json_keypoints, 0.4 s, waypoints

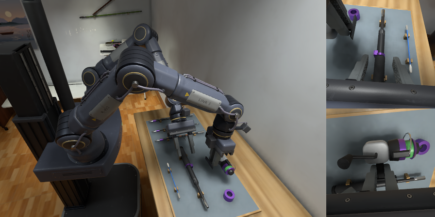R 548 -288 83, -8 -12 -99, 16 -98 10, 13. L 456 -229 74, 12 -75 -65, -99 -16 0, 46. Base. Camera 303 -698 636, 10 80 -59, 99 -11 1
{"right": {"points": [557.4, -273.7, 201.6, 544.9, -271.6, 81.1, 550.2, -304.0, 84.5]}, "left": {"points": [441.4, -138.7, 151.4, 423.3, -234.3, 73.6, 489.0, -223.8, 73.9]}, "base": [0.0, 0.0, 0.000]}

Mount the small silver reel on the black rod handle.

{"right": {"points": [557.3, -273.7, 202.0, 546.0, -278.0, 82.1, 549.3, -297.9, 84.3]}, "left": {"points": [443.7, -149.4, 108.5, 425.6, -245.1, 30.9, 491.2, -234.6, 31.1]}}
